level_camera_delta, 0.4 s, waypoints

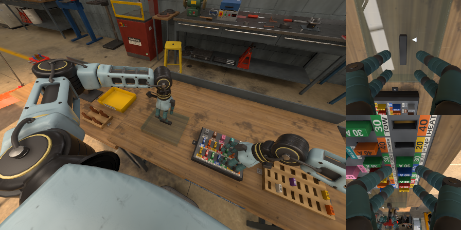R 228 503 160, -41 89 19, -42 0 -91, 35, tips 18 -25 131, 19 26 131, -19 24 131, -19 -24 131. L -37 474 365, 0 100 0, 42 0 91, 38, tips 19 27 131, 19 -27 131, -19 -27 131, -19 27 131. Base. Camera 587, 0 79 61, 100 0 0

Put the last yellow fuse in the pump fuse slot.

R645487450500500500499t500500500i500499500m500500500r500500500 L500500499500500500499t500500499i500500500m500500500r500500500 B500500500
